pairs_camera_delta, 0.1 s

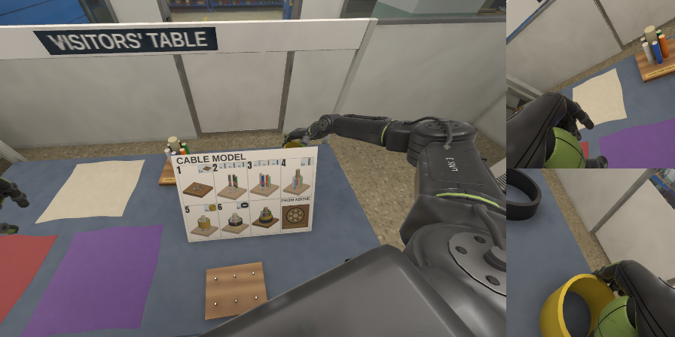R 183 -79 822, 0 64 77, -66 -58 48, 96, tips 14 -12 123, 22 107 124, 4 100 125, -12 96 122, -28 97 106. L -439 85 341, 0 65 76, 39 70 -60, 25, tips 15 -19 124, 15 -74 126, 7 -43 74, -10 -41 66, -21 -39 60. Base. Head -22 50. Camera 1438, 0 -64 -77

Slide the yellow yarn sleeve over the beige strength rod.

R: position x=+1 y=+0 z=-1 rotation rx=+0.0 ry=+0.0 rz=-0.1 grip=-10 thumb thumb_x=+1 thumb_y=+22 thumb_z=+4 index index_x=-1 index_y=-15 index_z=+4 middle middle_x=+0 middle_y=-3 middle_z=+0 ring ring_x=+0 ring_y=+0 ring_z=+0 little little_x=+0 little_y=+0 little_z=+0 | L: position x=+0 y=+0 z=+0 thumb thumb_x=+0 thumb_y=+0 thumb_z=+0 index index_x=+0 index_y=+0 index_z=+0 middle middle_x=+0 middle_y=+0 middle_z=+0 ring ring_x=+0 ring_y=+0 ring_z=+0 little little_x=+0 little_y=+0 little_z=+0
